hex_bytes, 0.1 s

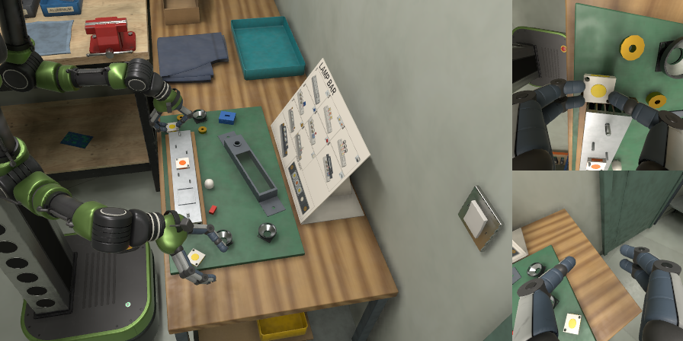R -68 872 510, 77 58 -27, -33 0 -94, 64, tips 0 -41 146, 12 40 147, -12 40 147. L -251 1023 1100, 0 100 0, 97 0 24, 29, tips 0 22 128, 12 -24 130, -12 -24 130. Base. Camera 1058, 2 74 67, 100 -3 0

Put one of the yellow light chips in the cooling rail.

8008008008008008007DC8008008008008008008008008006E282477F7FF80082BE34800800800800800800800800800800800800
